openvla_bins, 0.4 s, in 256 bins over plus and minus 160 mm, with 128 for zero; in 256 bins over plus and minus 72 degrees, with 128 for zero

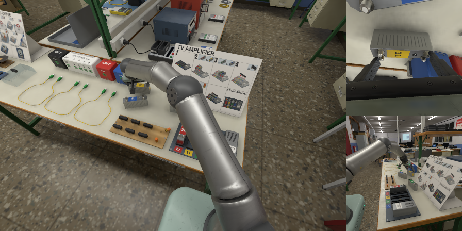R -206 -193 891, -6 8 100, -99 9 -7, 107. Camera 676, 0 -59 -81

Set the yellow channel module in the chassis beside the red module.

128 126 126 128 128 128 213
